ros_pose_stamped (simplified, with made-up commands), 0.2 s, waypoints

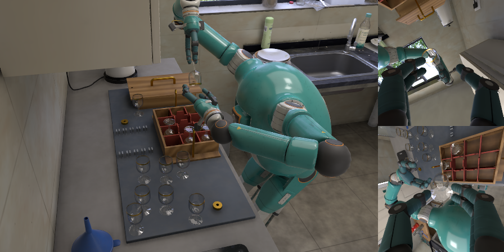R 360 -22 338, 4 53 -85, -7 -85 -53, 38, tips 0 -28 145, 12 28 147, -12 28 147. L 385 102 272, 11 -99 6, 87 12 49, 59, tips 0 39 146, 12 -38 146, -12 -38 147. Base. Camera 658 1084 828, -21 -80 -57, -97 24 2
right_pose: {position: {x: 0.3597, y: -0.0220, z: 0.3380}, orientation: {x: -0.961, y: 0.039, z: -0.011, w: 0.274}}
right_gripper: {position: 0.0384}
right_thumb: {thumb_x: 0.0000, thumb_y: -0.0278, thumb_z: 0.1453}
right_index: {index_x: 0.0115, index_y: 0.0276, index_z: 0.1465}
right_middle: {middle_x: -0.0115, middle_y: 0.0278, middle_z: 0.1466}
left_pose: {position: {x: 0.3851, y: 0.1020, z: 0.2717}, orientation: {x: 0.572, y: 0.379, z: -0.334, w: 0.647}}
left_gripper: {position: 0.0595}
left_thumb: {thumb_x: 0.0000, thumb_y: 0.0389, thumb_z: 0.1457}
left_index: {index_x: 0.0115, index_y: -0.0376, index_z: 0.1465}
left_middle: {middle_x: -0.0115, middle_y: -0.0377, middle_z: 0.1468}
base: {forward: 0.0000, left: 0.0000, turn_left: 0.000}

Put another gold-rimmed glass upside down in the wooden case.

right_pose: {position: {x: 0.3617, y: -0.0195, z: 0.3339}, orientation: {x: -0.963, y: 0.055, z: -0.010, w: 0.263}}
right_gripper: {position: 0.0234}
right_thumb: {thumb_x: 0.0000, thumb_y: -0.0233, thumb_z: 0.1439}
right_index: {index_x: 0.0115, index_y: 0.0236, index_z: 0.1459}
right_middle: {middle_x: -0.0115, middle_y: 0.0242, middle_z: 0.1458}
left_pose: {position: {x: 0.3959, y: 0.1247, z: 0.2695}, orientation: {x: 0.630, y: 0.344, z: -0.180, w: 0.672}}
left_gripper: {position: 0.0601}
left_thumb: {thumb_x: 0.0000, thumb_y: 0.0387, thumb_z: 0.1457}
left_index: {index_x: 0.0115, index_y: -0.0375, index_z: 0.1465}
base: {forward: 0.0001, left: 0.0000, turn_left: 0.000}
